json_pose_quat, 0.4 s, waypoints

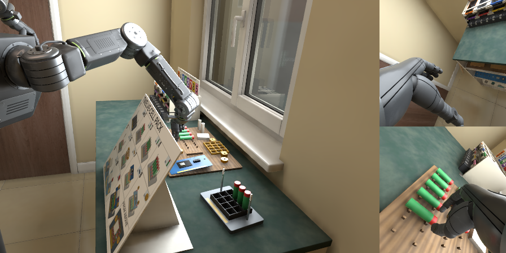R 473 -432 41, 0 0 -100, 83 56 0, 15, tips 12 20 105, 13 58 105, 5 36 62, -8 33 55, -18 33 50. L 446 229 348, 0 0 -100, -100 0 0, 81, tips 13 10 103, 18 -89 104, 3 -90 105, -11 -90 102, -24 -88 86. Base. Camera -478 -746 500, 90 24 -38, 28 -96 6
{"right": {"position": [0.473, -0.432, 0.041], "rotation": [0.001, 0.468, 0.884, 0.001], "gripper": 0.015, "thumb": [0.012, 0.020, 0.105], "index": [0.013, 0.058, 0.105], "middle": [0.005, 0.036, 0.062], "ring": [-0.008, 0.033, 0.055], "little": [-0.018, 0.033, 0.050]}, "left": {"position": [0.446, 0.229, 0.348], "rotation": [0.001, 0.707, -0.707, -0.001], "gripper": 0.081, "thumb": [0.013, 0.010, 0.103], "index": [0.018, -0.089, 0.104], "middle": [0.003, -0.090, 0.105], "ring": [-0.011, -0.090, 0.102], "little": [-0.024, -0.088, 0.086]}, "base": [0.000, 0.000, 0.000]}

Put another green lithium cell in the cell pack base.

{"right": {"position": [0.473, -0.432, 0.022], "gripper": 0.014, "thumb": [0.012, 0.020, 0.104], "little": [-0.018, 0.032, 0.050]}, "left": {"position": [0.447, 0.228, 0.348], "rotation": [0.000, 0.707, -0.707, -0.002]}}
